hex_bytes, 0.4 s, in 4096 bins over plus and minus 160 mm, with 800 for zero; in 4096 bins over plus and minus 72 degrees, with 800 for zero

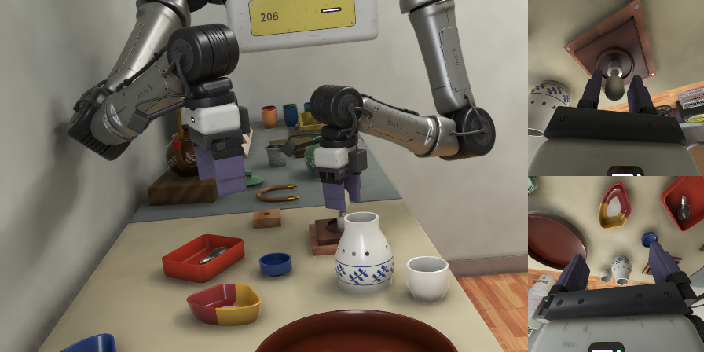R -83 215 823, 2 100 -1, -34 1 94, 94. L 112 343 1070, 0 100 0, 62 0 78, 42. Base. Camera 424, -3 26 97, 99 10 0

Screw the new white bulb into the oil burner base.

8008008008008008000008008008007FE801804C0B800800800
